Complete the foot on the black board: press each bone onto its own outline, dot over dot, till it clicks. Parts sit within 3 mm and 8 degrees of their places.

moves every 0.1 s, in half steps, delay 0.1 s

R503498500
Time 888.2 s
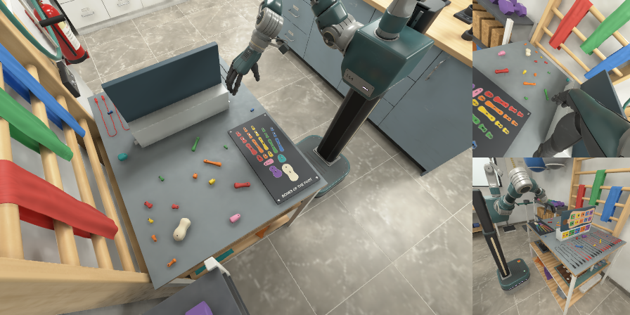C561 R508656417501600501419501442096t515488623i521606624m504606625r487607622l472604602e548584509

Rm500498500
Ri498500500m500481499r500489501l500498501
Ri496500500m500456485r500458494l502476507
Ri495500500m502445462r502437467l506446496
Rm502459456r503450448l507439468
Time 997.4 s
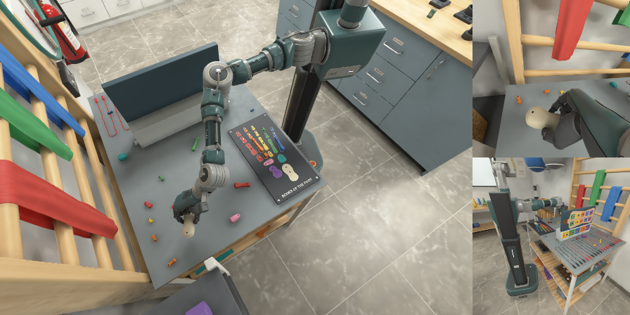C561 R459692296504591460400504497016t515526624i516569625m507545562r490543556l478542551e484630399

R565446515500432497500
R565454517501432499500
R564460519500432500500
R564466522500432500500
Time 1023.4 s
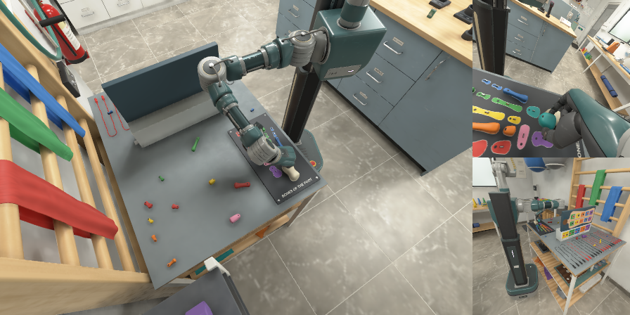C561 R543700360496599515596500527014t515527624i515567625m507544563r490541556l478542551e479635408

R525506543500482497500
R514502523
hold
hold
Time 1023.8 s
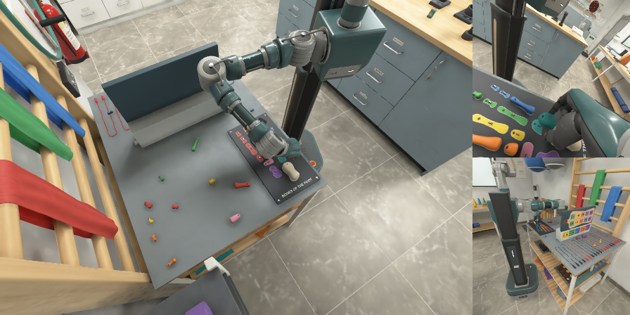C561 R547701367496599514593498538014t515527624i515567625m507545563r490543556l478542551e479636409

hold
R503514503504496507500
R503530503508492511500
R501536501
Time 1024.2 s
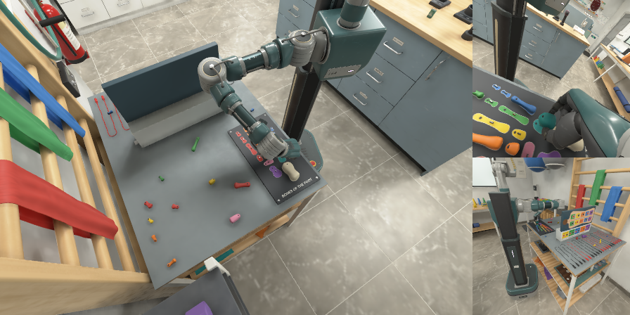C561 R547703368493598516592500540014t515527624i515567625m507545563r490543556l478542551e479636408

R501534501
R501524501499500501500
R503514503
R504508501
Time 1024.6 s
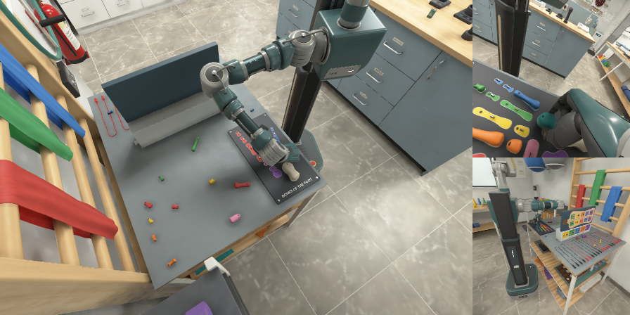C561 R547710367490598518591502541014t515527624i515567625m507545563r490543556l478542551e481637404

R501506501
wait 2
Rt500509498i501491498
Rt500503499i500497499
Rt500499500i500501500
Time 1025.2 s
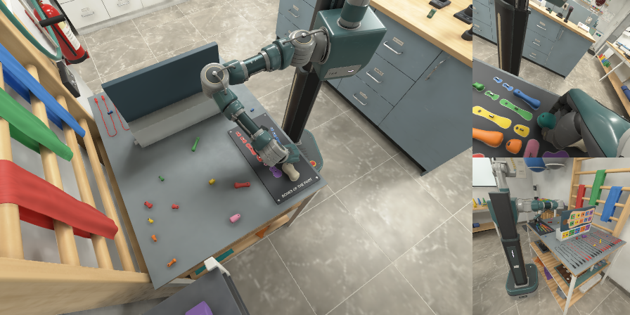C561 R547711367490598517591502541014t515527624i515567625m507545563r490543556l478542551e481638404

Rt500499500i500501500
Rt500498500i500502500
Rt500498500i500502500
R503500503
Rt500498500m500499502r500499502l500499501
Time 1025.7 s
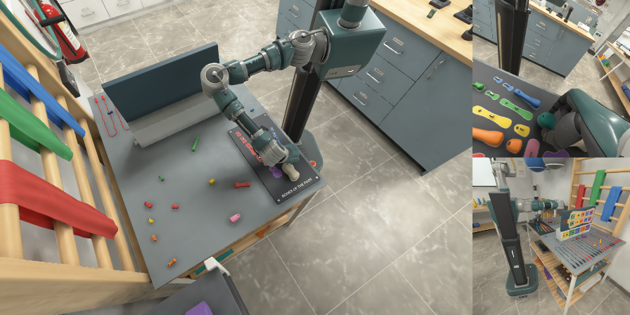C561 R547711367490598517591502541018t515524624i515570625m507545563r490543556l478542551e481638404

R501498501t500498500m500499506r500498504l500498504
R501490501i500501500r500497505l500499503
R501480501m499500506r500499506l501499505
R503474503m499500505
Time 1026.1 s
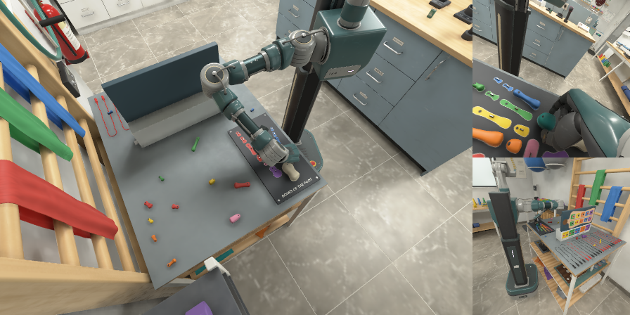C561 R547710367490598517591502541020t515522624i515571625m507544568r490540560l478540554e481638404

R501474504497500500500t500502500i500499500m500500505r500500505l501499505
R499480507486500491500t500504500i500497500
R496490510477500486500m500500502
R497496508482500490500t500504500i500497500
